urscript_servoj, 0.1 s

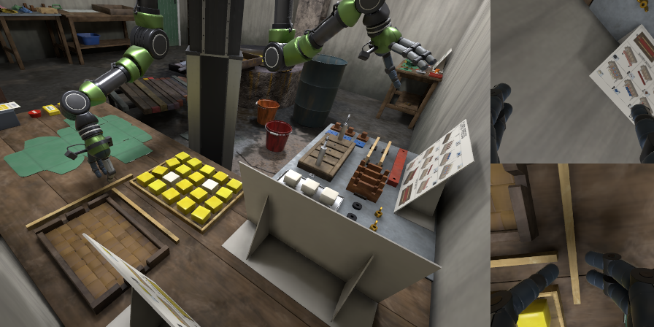R joints 33 -4 76 42 -71 84, 400 -341 63, 0 0 -100, -65 -76 0, 28, tips 0 -23 145, 12 22 147, -12 22 147. L joints 36 1 134 -32 -110 -43, 415 548 482, 61 56 -56, -77 25 -59, 126, tips 0 75 145, 12 -74 147, -12 -74 147. Torso joints 845. Base. Camera 1065 25 622, -80 12 -58, 7 99 11
servoj([0.5699, -0.0689, 1.3178, 0.7406, -1.2411, 1.4579]) # right
rq_move(197) # right
set_thumb([0.000, -0.023, 0.145]) # right
set_index([0.012, 0.022, 0.147]) # right
set_middle([-0.012, 0.022, 0.147]) # right
servoj([0.6300, 0.0169, 2.3449, -0.5528, -1.9228, -0.7432]) # left
rq_move(0) # left
set_thumb([0.000, 0.075, 0.145]) # left
set_index([0.012, -0.074, 0.147]) # left
set_middle([-0.012, -0.074, 0.147]) # left
set_torso([0.845])
set_base([0.000, 0.000, 0.0000])

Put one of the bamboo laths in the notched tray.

servoj([0.5877, 0.0853, 1.1426, 0.7425, -1.2402, 1.4267]) # right
rq_move(198) # right
servoj([0.6285, 0.0177, 2.3436, -0.5539, -1.9229, -0.7423]) # left
set_base([0.000, 0.000, -0.0002])
